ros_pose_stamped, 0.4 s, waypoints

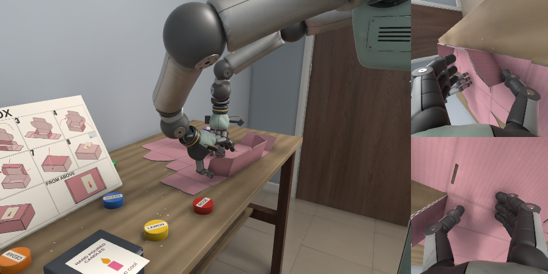R 596 -39 21, 0 1 -100, -50 87 1, 59, tips 0 -39 145, 23 38 147, 0 38 147, -23 38 147. L 461 149 66, -7 -76 -64, 13 63 -76, 85, tips 0 52 145, 23 -51 147, 0 -51 147, -23 -51 147. Base. Camera -56 865 423, 59 -75 -30, -78 -63 2
right_pose: {position: {x: 0.5963, y: -0.0389, z: 0.0207}, orientation: {x: -0.259, y: 0.966, z: 0.004, w: 0.002}}
right_gripper: {position: 0.0592}
right_thumb: {thumb_x: 0.0000, thumb_y: -0.0387, thumb_z: 0.1454}
right_index: {index_x: 0.0230, index_y: 0.0378, index_z: 0.1468}
right_middle: {middle_x: 0.0000, middle_y: 0.0382, middle_z: 0.1469}
right_ring: {ring_x: -0.0230, ring_y: 0.0379, ring_z: 0.1470}
left_pose: {position: {x: 0.4612, y: 0.1491, z: 0.0663}, orientation: {x: -0.072, y: -0.903, z: 0.423, w: 0.005}}
left_gripper: {position: 0.0852}
left_thumb: {thumb_x: 0.0000, thumb_y: 0.0524, thumb_z: 0.1451}
left_index: {index_x: 0.0230, index_y: -0.0509, index_z: 0.1469}
left_middle: {middle_x: 0.0000, middle_y: -0.0505, middle_z: 0.1467}
left_ring: {ring_x: -0.0230, ring_y: -0.0511, ring_z: 0.1468}
base: {forward: 0.0000, left: 0.0000, turn_left: 0.000}

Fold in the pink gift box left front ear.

right_pose: {position: {x: 0.5954, y: -0.0391, z: 0.0016}, orientation: {x: -0.259, y: 0.966, z: -0.001, w: 0.004}}
right_gripper: {position: 0.0632}
right_thumb: {thumb_x: 0.0000, thumb_y: -0.0412, thumb_z: 0.1458}
right_index: {index_x: 0.0230, index_y: 0.0405, index_z: 0.1480}
right_middle: {middle_x: 0.0000, middle_y: 0.0389, middle_z: 0.1481}
right_ring: {ring_x: -0.0230, ring_y: 0.0406, ring_z: 0.1479}
left_pose: {position: {x: 0.4861, y: 0.1001, z: 0.0665}, orientation: {x: -0.140, y: -0.900, z: 0.414, w: -0.004}}
left_gripper: {position: 0.0856}
left_thumb: {thumb_x: 0.0000, thumb_y: 0.0527, thumb_z: 0.1450}
left_index: {index_x: 0.0230, index_y: -0.0513, index_z: 0.1469}
left_middle: {middle_x: 0.0000, middle_y: -0.0512, middle_z: 0.1467}
left_ring: {ring_x: -0.0230, ring_y: -0.0514, ring_z: 0.1468}
